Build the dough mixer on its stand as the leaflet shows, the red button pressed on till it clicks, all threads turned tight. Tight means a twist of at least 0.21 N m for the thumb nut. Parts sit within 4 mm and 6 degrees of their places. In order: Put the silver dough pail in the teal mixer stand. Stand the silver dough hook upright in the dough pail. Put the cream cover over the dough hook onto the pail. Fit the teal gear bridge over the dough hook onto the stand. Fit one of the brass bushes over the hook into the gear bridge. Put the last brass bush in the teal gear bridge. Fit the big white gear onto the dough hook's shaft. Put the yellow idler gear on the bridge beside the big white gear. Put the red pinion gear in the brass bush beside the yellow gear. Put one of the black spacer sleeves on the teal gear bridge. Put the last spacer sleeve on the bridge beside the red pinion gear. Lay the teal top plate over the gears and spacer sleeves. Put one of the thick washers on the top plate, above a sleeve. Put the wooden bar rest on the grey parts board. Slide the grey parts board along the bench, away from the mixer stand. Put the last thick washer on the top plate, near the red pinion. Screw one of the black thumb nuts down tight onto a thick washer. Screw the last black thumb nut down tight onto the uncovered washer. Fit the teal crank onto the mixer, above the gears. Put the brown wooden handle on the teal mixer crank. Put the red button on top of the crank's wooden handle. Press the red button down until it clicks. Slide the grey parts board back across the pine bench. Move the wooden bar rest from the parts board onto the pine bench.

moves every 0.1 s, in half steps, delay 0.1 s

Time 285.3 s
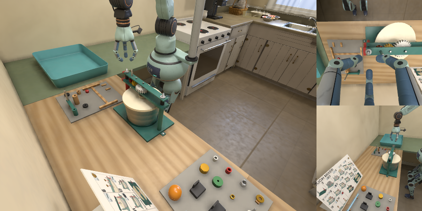C540 R462586444502600500523500403039t500473646i523513646m476514647e496486514

R436496484500486500500
R412540478500484500500
R404564476500484502500
R408570478498484502500
R412574480498486502500
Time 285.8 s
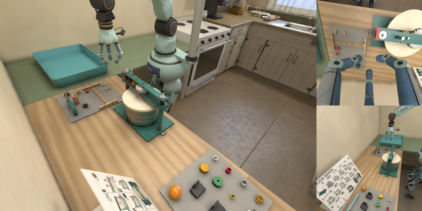C540 R442593439502600501536500407039t500473646i523513646m476514647e487492505

R414578480498486502500
R414580480500486504500
R416582480500488504500
R418584480498488502500
R420586480498486502500
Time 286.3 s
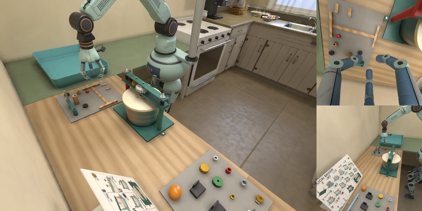C540 R419614434501600501547500412039t500473646i523513646m476514647e470508492

R426590482498486502500
R436596484498486504500
R456592488498490504500
R474584492498494502500
R488566496
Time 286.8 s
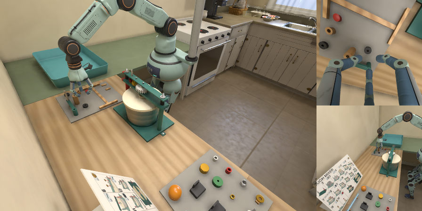C540 R402639430500600500557500418039t500473646i523513646m476514647e456531484

R496544498
R500520500
hold
hold
hold
